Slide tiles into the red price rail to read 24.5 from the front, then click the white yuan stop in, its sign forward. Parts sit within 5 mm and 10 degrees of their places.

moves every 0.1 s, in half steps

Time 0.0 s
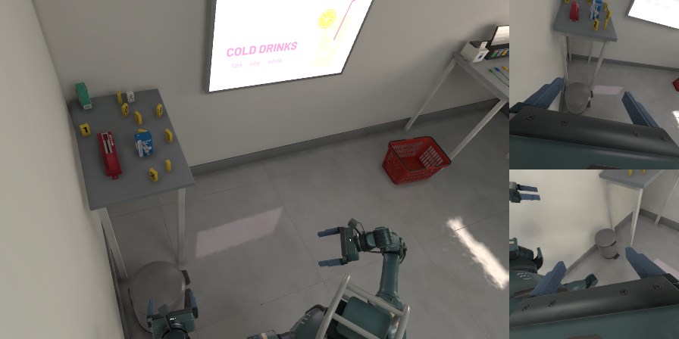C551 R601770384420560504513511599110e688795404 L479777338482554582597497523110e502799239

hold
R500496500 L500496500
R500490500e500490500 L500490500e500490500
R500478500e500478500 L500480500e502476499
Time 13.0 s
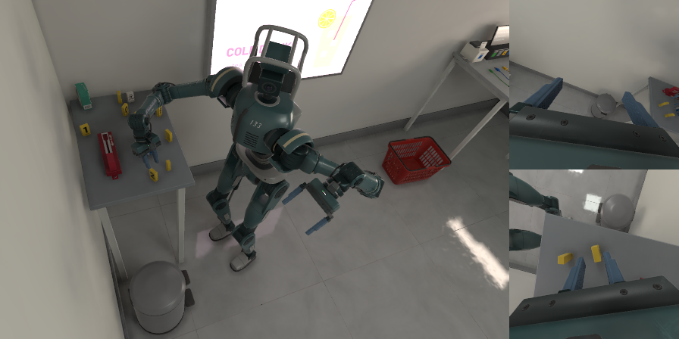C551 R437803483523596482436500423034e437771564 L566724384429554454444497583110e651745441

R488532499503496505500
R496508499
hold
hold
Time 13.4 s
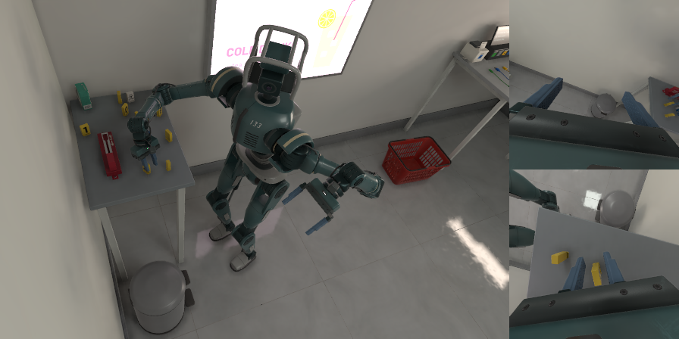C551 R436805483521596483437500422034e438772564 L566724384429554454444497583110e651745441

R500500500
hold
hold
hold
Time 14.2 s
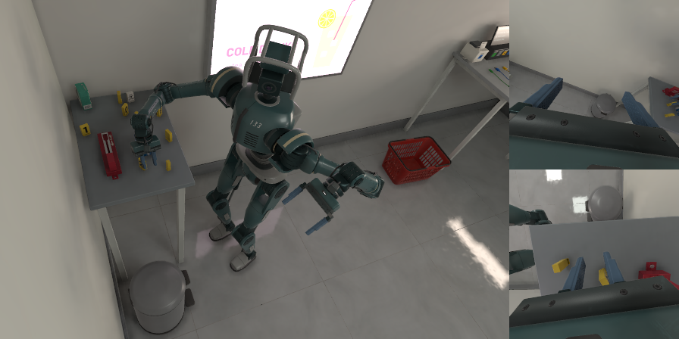C551 R434805484513596476413500451034e439773568 L566723384429554454444497583110e651745441

R489498503501568498500
R491498503501566498500
R490498505500566500500
R489498507500566500500
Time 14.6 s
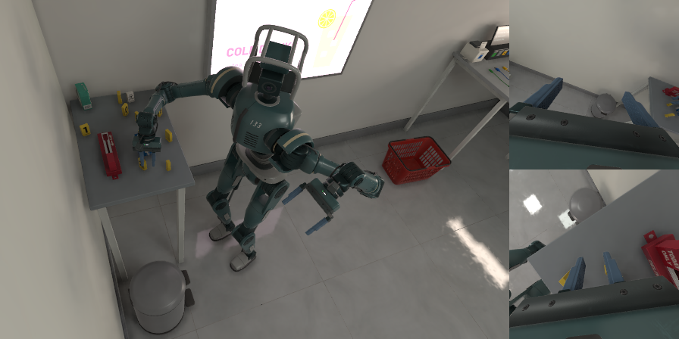C551 R432804485501596473400500498034e440775571 L566724384429554454444497583110e651745441

R489498507498566499500
R489498507498568499500
R489498507500568500500
R490498505500566500500
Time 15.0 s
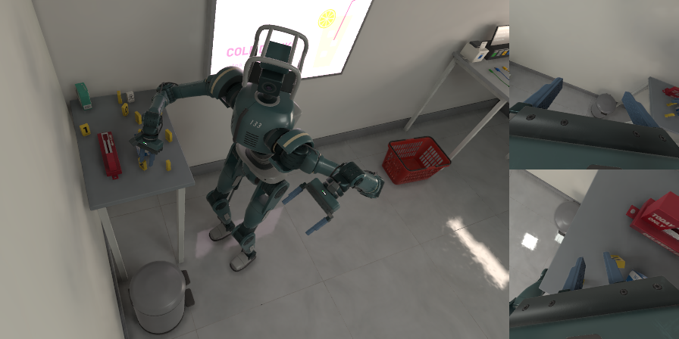C551 R430804487487596475411500546034e441776572 L566724384429554454444497583110e651745441

R490500505501566498500
R491500508501568498500
R491498510500568500500e499502483
R491498510500566500500e488482490
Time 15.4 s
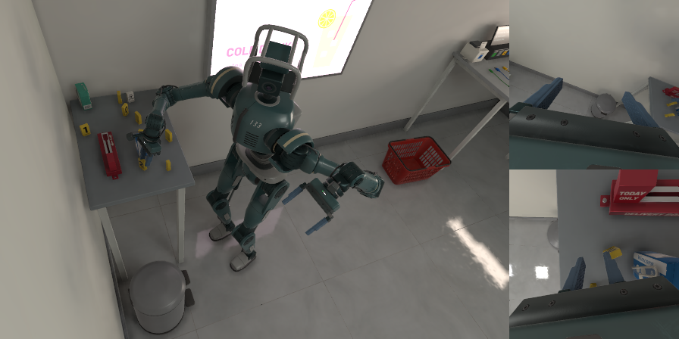C551 R428804489477596484443500582034e441778568 L566724384429554454444497583110e651745441

R493500510500566500500e479464492
R493500510500566500500e478456489
R493498510500568500500e479454486
R493498510499568498500e481454486
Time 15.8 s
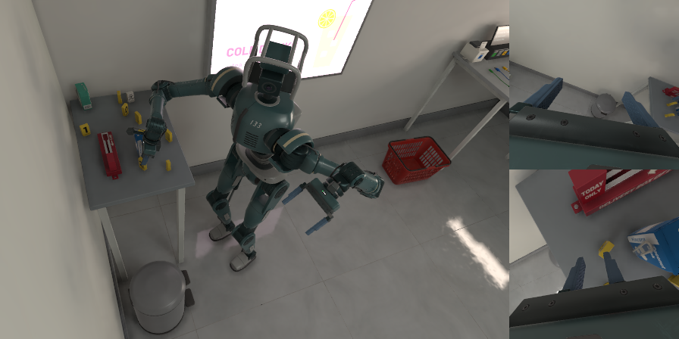C551 R426803491472596497489500599034e437769566 L566724384429554454444497583110e651745441

R492500512499566498500e483456487
R492500512500566500500e486456485
R494500513500568500500e487454481
R495500511500566500500e488456484
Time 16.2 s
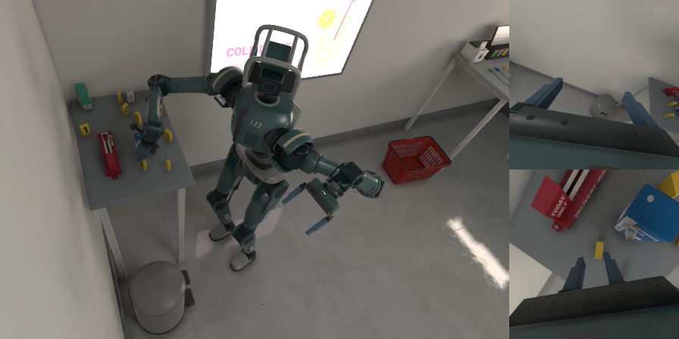C551 R425803493474596510538500593034e433760563 L566724384429554454444497583110e651745441

R495508511500558500500e493472489
R495512509500546500500e498492493
R496510505500528500500e500500494
R499504502
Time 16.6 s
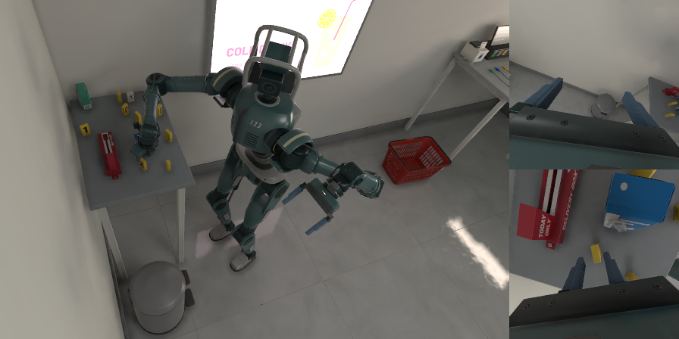C551 R424805495478596517562500578034e432756560 L566724384429554454444497583110e651745441

hold
hold
R499526504501500498500
R497552510
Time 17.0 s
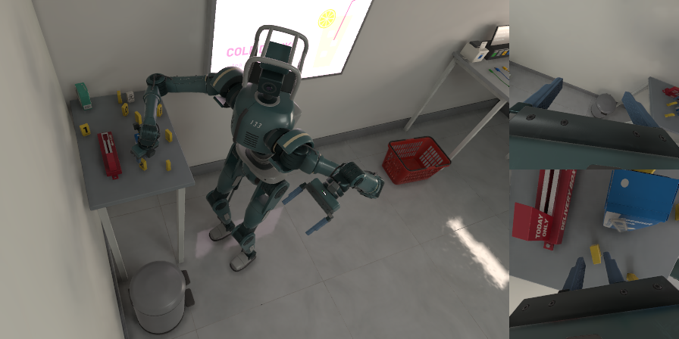C551 R424809495479596517562500578034e433757561 L566724384429554454444497583110e650745441

R499556510501500498500
R500542508
R499524504
hold
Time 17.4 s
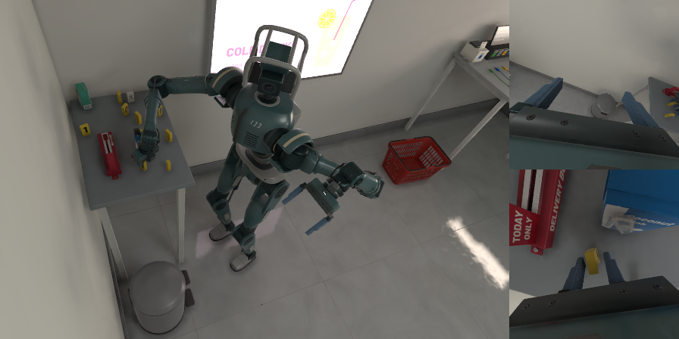C551 R424816497479596517562499578034e434761562 L566724384429554454444497583110e651745441

hold
R502500501500500500466
hold
hold
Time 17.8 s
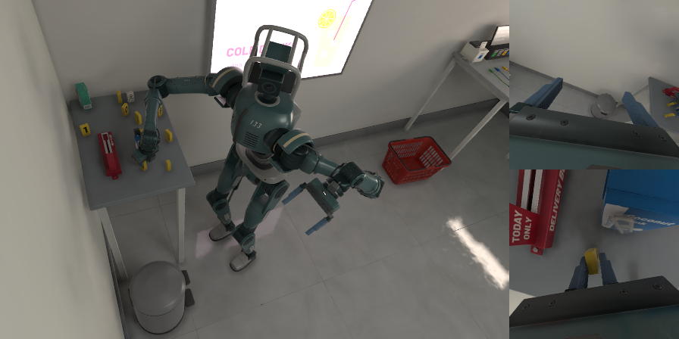C551 R424816497479596517562499578017e434761562 L566724384429554454444497583110e651745441

hold
hold
hold
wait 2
R498472499500490500500
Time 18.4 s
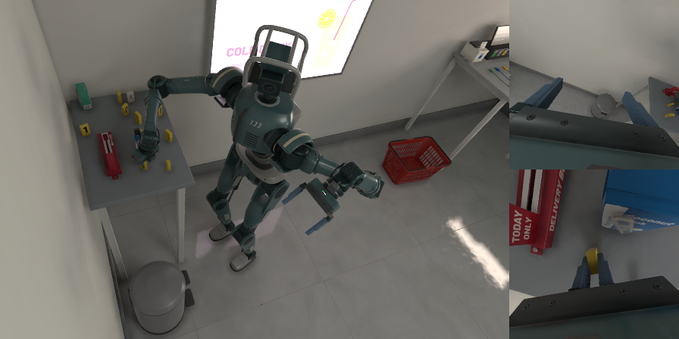C551 R424816497479596517562499579014e434761562 L566724384429554454444497583110e651745441

R498442499500478500500
R496418499500458500500
R494410498500442500500
R487410500500432500500
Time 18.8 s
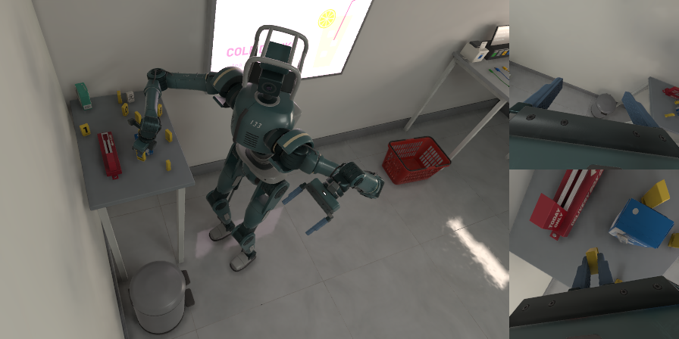C551 R423799497474596509532500595014e432754566 L566724384429554454444497583110e650745441

R479420506500428500500
R468436516500428500500
R458450523502428501500
R447470530502428501500
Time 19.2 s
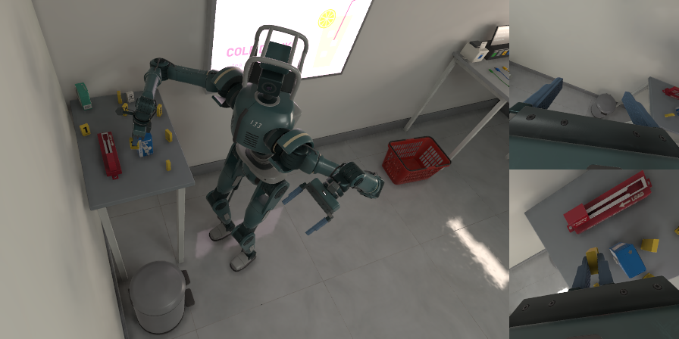C551 R416786501473596495479499598014e433747575 L566724384429554454444497583110e650745441

R444484534500428500500
R444496535500428500500
R444504535499428502500
R444508535499428502500
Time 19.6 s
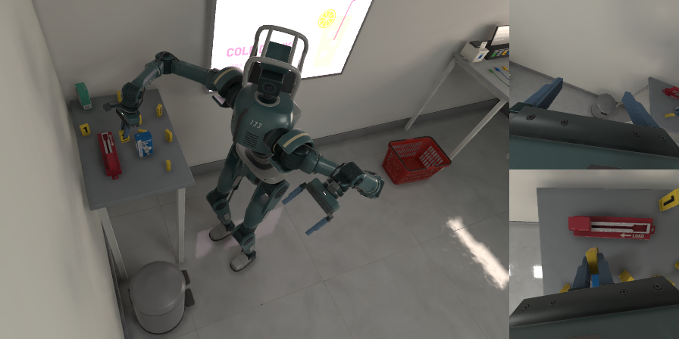C551 R404785508480596482433500574014e437746587 L566724384429554454444497583110e651745441

R446512536502428501500
R445516538502428501500e508498517
R445518538500428500500e503496509
R444520540500428500500
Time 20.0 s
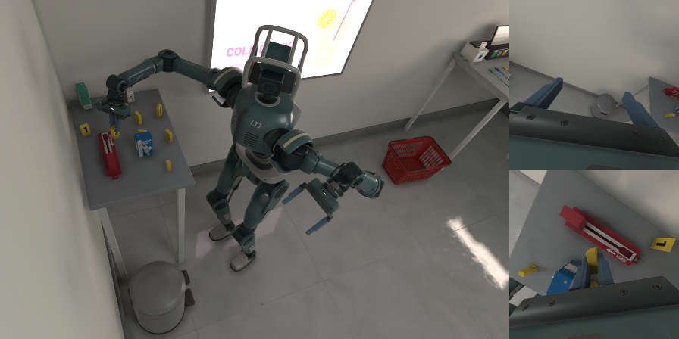C551 R392788516492596474405501531014e439746592 L566724384429554454444497583110e651746441

R442522541501426502500
R441528543501426502500
R439534544502428501500
R446544540502436501500
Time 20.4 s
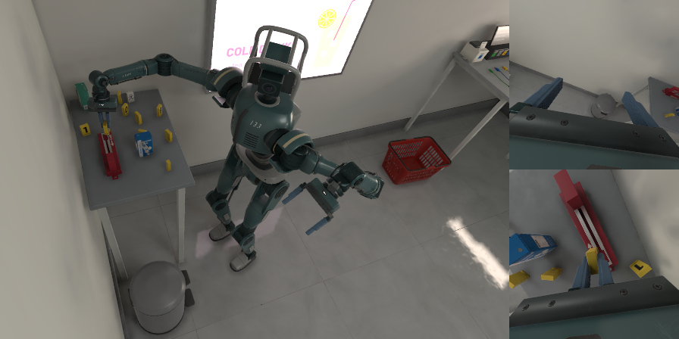C551 R380795525506596473402501479014e437748586 L566723384429554454444497583110e650746440

R457554533502446501500
R475556520501468502500
R491548508
R499528502
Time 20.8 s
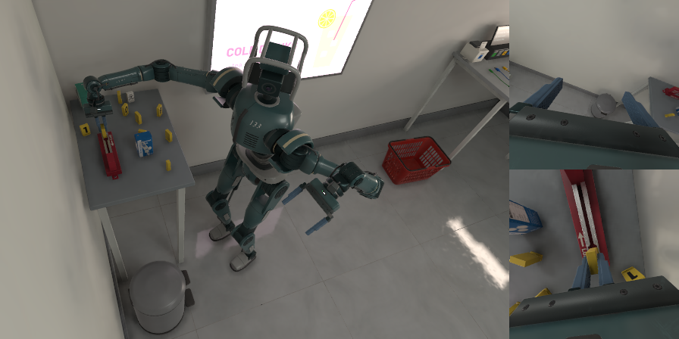C551 R375805529511596475408500460014e435751580 L566724384429554454444497583110e650746440

R500508500500500500500
R500500500
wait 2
R502502499
R505506497
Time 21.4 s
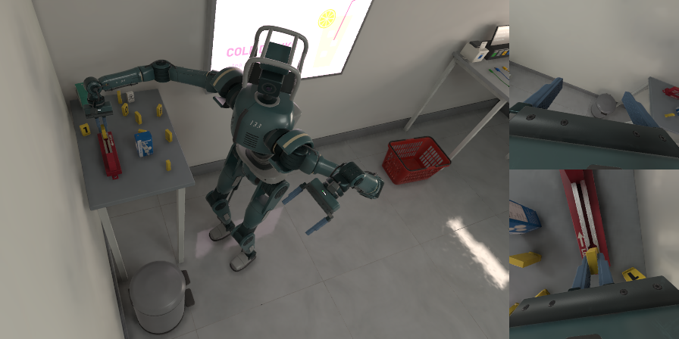C551 R375806529511596475408500460014e435752580 L566724384429554454444497583110e650746440

R505510497
R502512499
R500512500
R500510500
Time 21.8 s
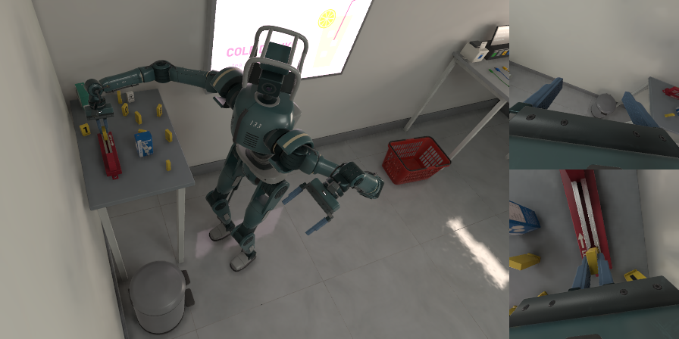C551 R376808528511596475408500460014e435753580 L566724384429554454444497583110e650746440

R500506500
R500504500
R501502498
R504502495
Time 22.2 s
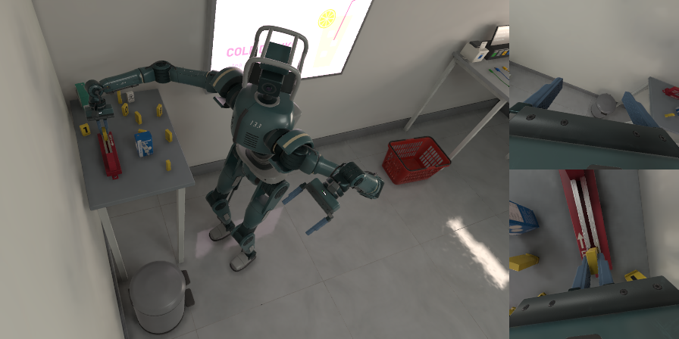C551 R376809528511596475408500460014e435753580 L566724384429554454444497583110e650746440

R505502491
R504502493
R502502494
hold
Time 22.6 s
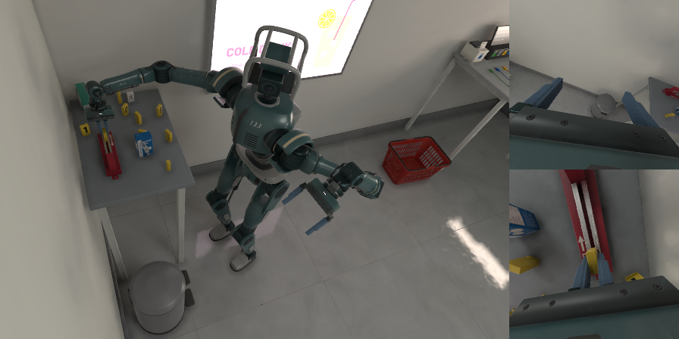C551 R377809527511596475408500460014e435753580 L566724384429554454444497583110e650746440

R501502498
hold
R501502496
R507502483
R517502463
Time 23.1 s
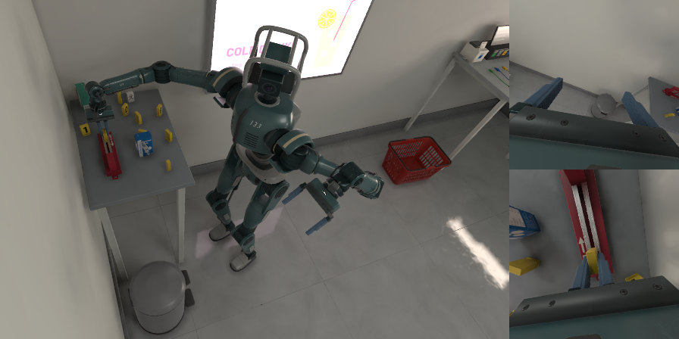C551 R377809525511596475408500460014e435753579 L566724384429554454444497583110e650746440

R525502445
R530502434
R531502430
R533502431
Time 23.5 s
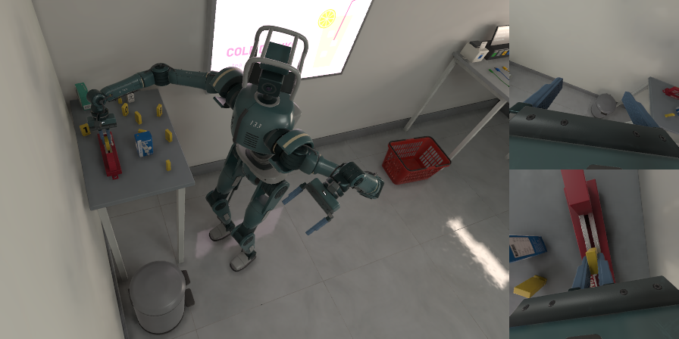C551 R383809512511596475408500460014e434754575 L566724384429554454444497583110e650746440

R529502436
R525502443
R521502456
R515502471
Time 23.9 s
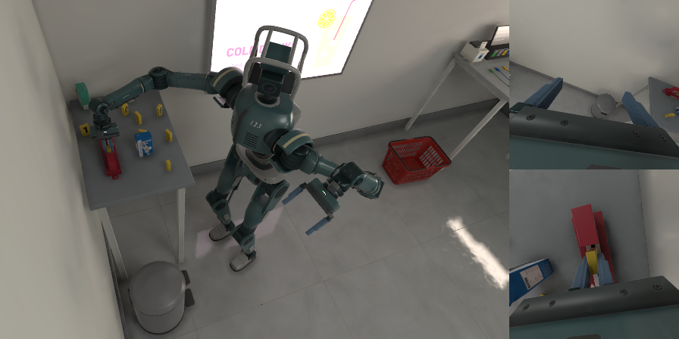C551 R388809501510596475408500460014e433755570 L566724384429554454444497583110e650746440

R508502486
hold
hold
hold
R502500499500498500510
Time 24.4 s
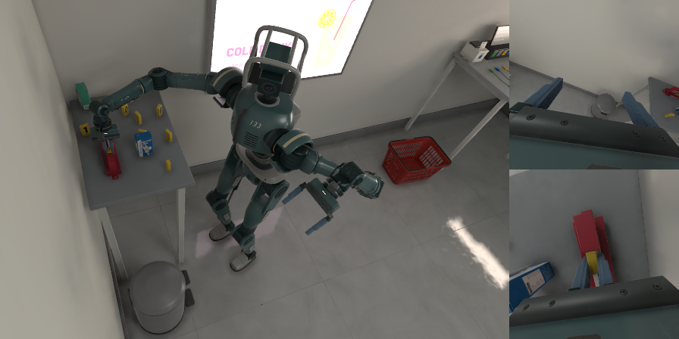C551 R389809499510596475408500461014e433755569 L566723384429554454444497583110e650746440

R502500501500500500508
hold
hold
hold
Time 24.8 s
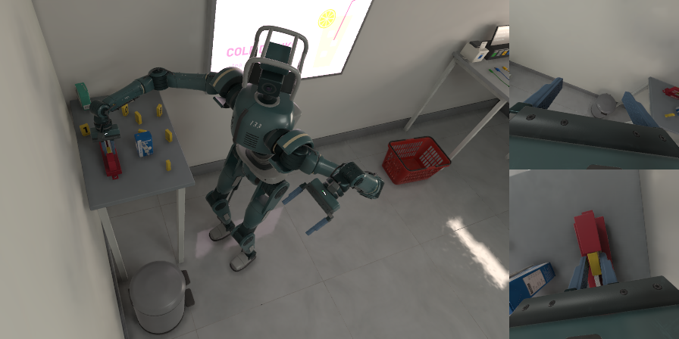C551 R389809499510596475408500460022e433755569 L566724384429554454444497583110e650746440

hold
hold
hold
R498474501500500500507
R496448507500502500500
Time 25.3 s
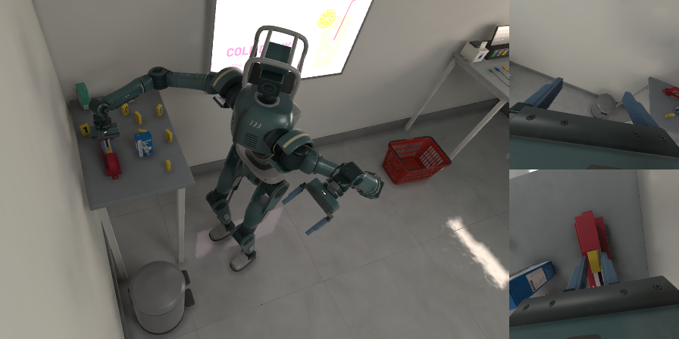C551 R389805499510596475408500461028e433754569 L566724384429554454444497583110e650746440

R492446533498520499500
R488464561498542499500
R484482576496558501500
R482492576495564503500
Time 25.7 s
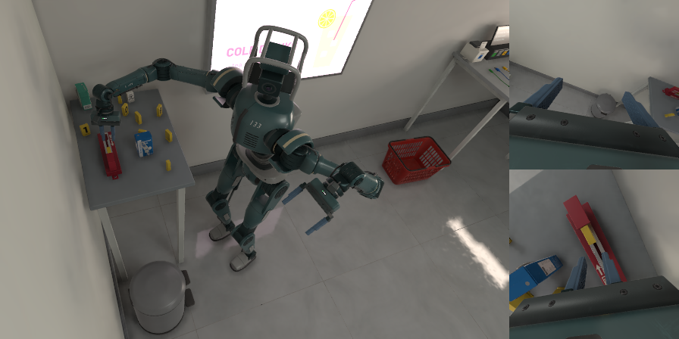C551 R386799512501596471400499492029e435751581 L566724384429554454444497583110e650746440

R483498570495568503500
R485500566495568503500
R483502564495568503500e529484559
R483500564497568503500
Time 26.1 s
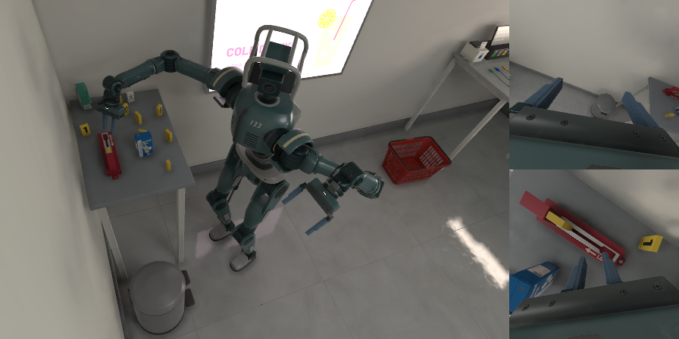C551 R382799527484595472409497541029e441749596 L566723384429554454444497583110e650746441

R486502562497568503500
R486504561497568503500
R486502561497568503500
R486502561499568504500
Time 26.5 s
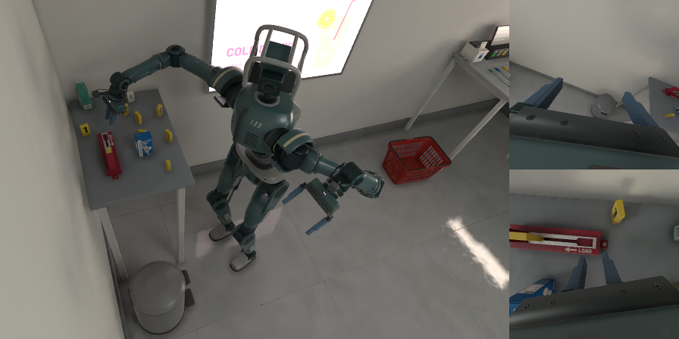C551 R380799540470594482441496580029e447747604 L566724384429554454444497583110e651745441

R486502562501570504500
R488502561501570504500
R488502561501568504500
R490502562501568504500
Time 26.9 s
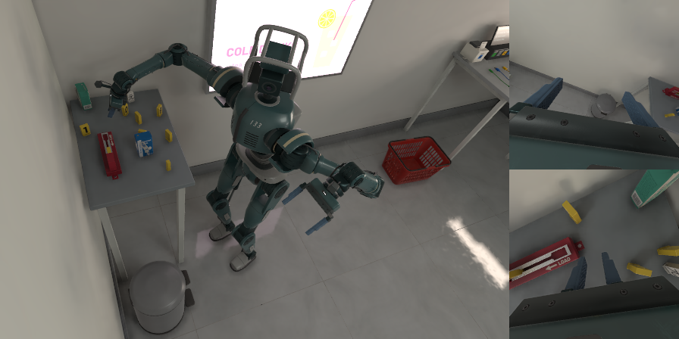C551 R377800553462593501487494599029e449746607 L566724384429554454444497583110e651745441

R489502564501568504500
R489502566503570505500
R491502564503568503500
R493504565503568503500
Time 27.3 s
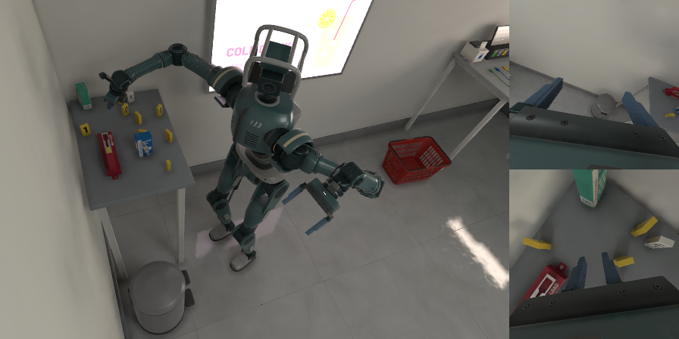C551 R375800567466591521537493592029e449746607 L566724384429554454444497583110e651745441

R493504567505568504500
R493504567505568504500
R494502569503568503500
R495504574504568501500e488502484
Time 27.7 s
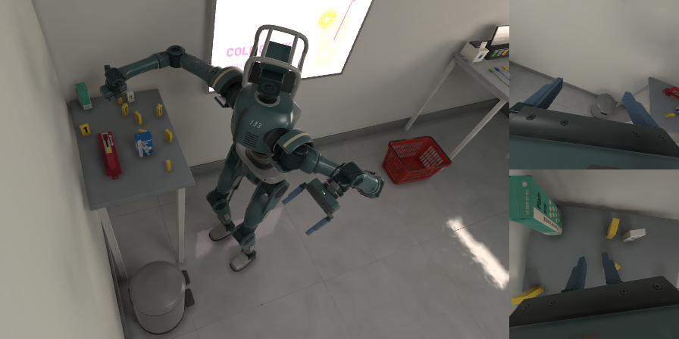C551 R374801582479590538578491562029e447748605 L566724384429554454444497583110e651745441

R496504576506568500500e485500479
R494506577506566500500
R495512565504552501500
R498516549504536501500
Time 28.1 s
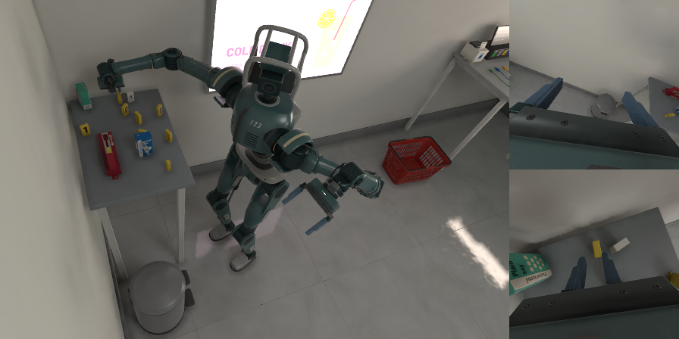C551 R374803597498589546597490524029e444748600 L566724384429554454444497583110e651745441

R498510527502518501500
R499504510
R500500500500500500500
hold
R500504500
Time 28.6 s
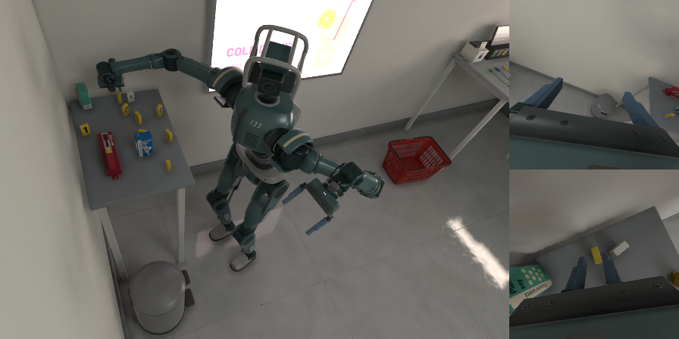C551 R374804599501588547598489518029e443749599 L566724384429554454444497583110e651745441

R501518504500500500500
R503534511
R504542514
R506540514498502499500
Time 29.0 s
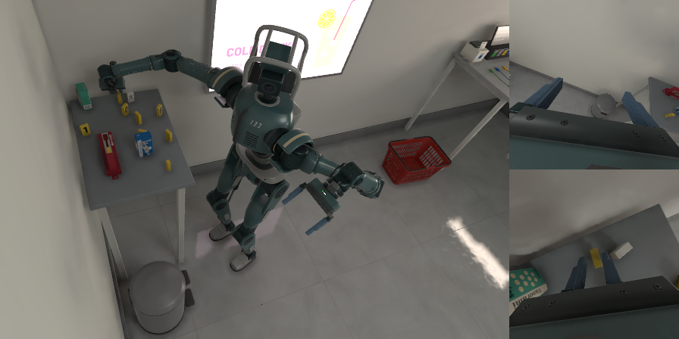C551 R374810601501588547598489518029e444750599 L566724384429554454444497583110e651745441

R505532512
R502524509
R501514504
hold
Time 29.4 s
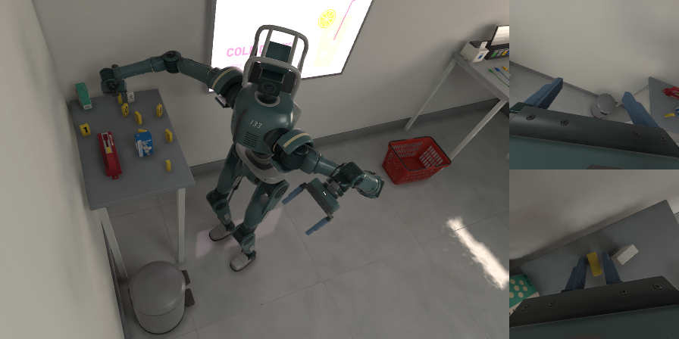C551 R375815603502589546598489517029e444752599 L566724384429554454444497583110e651745441

hold
R500498500500500500471
hold
hold
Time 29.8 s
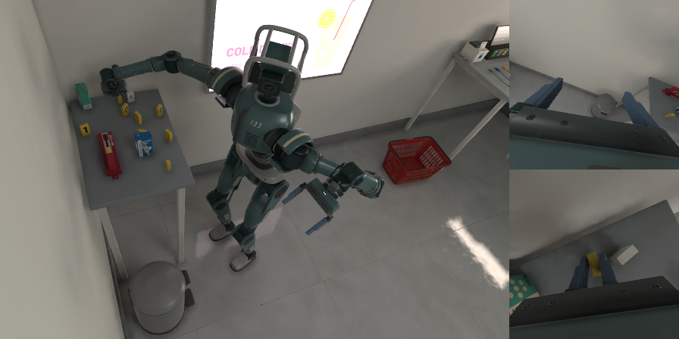C551 R375815603502589546598489517016e444752599 L566724384429554454444497583110e651745441

hold
hold
hold
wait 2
R500482485
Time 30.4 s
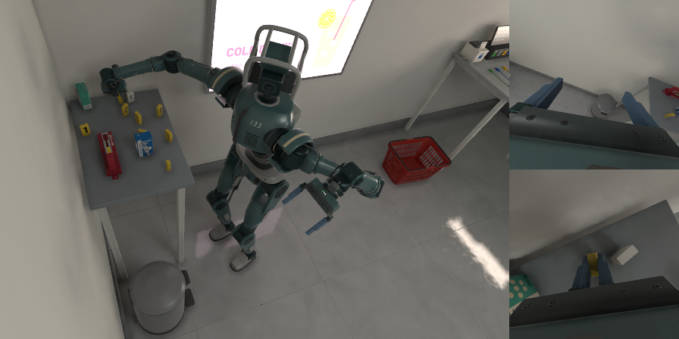C551 R375815603502589546598489517014e444752599 L566724384429554454444497583110e651745441

R500464466500498500500
R501462434499496502500
R501472406501492504500
R501478392501490504500
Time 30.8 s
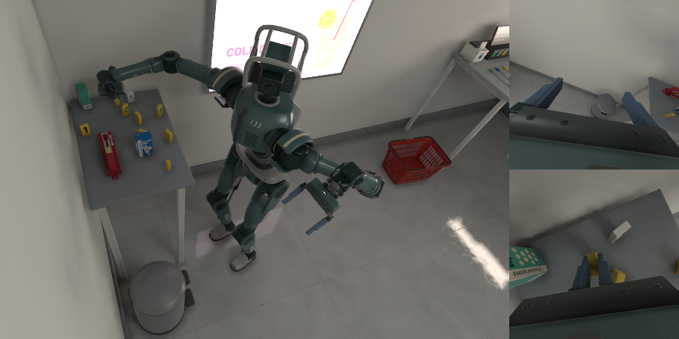C551 R375808587498589546597491522014e442751597 L566724384429554454444497583110e651745441

R500478387499488504500
R501480385499488504500
R500482387498488506500
R501482385498488506500
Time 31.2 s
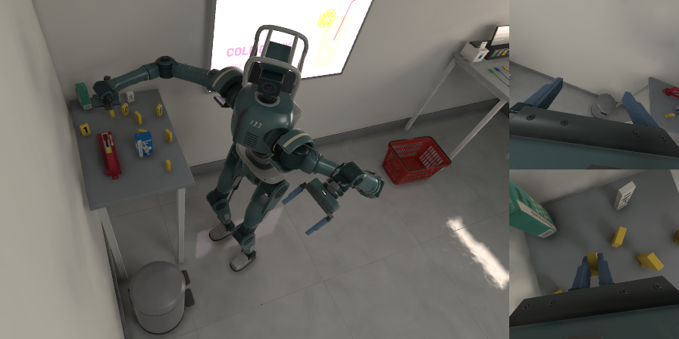C551 R375804563491589545595495530014e438752588 L566724384429554454444497583110e651745441

R500482387498488506500e480496442
R500484387499488504500
R501488390499490504500
R502494401499492504500
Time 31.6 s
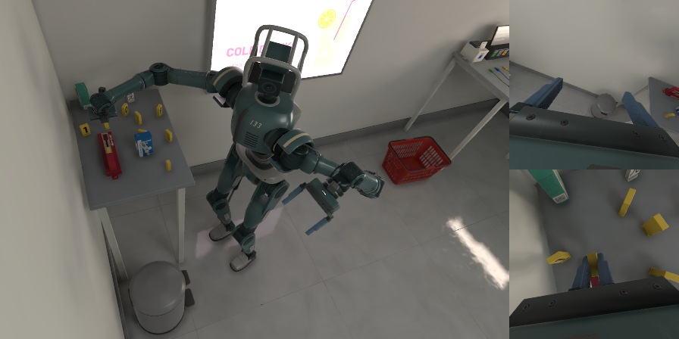C551 R374801542485589544593498537014e433752573 L566724384429554454444497583110e651745441

R501500419499494504500
R500518452
R499532481
R501526498
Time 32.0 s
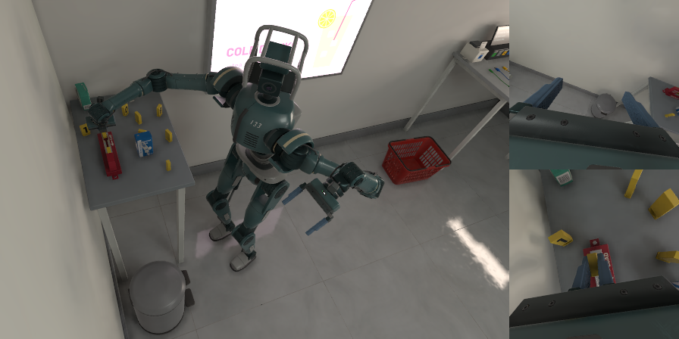C551 R375805530482588543592499539014e432754564 L566724384429554454444497583110e651745441

R500510500
hold
hold
R502502501
R504504499
